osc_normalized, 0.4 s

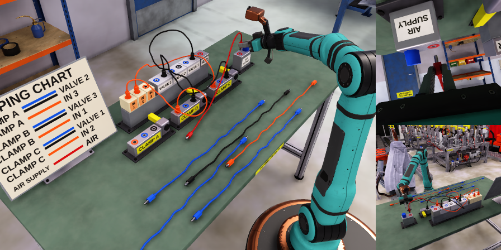R 760 -350 140, 90 7 -43, -8 100 0, 17. Base. Camera -70 816 908, 53 -51 -67, -70 -72 0

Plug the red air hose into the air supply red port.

[0.000, 0.008, -0.115, 0.009, -0.009, 0.001, 1.00, 0.000, 0.000, 0.000]
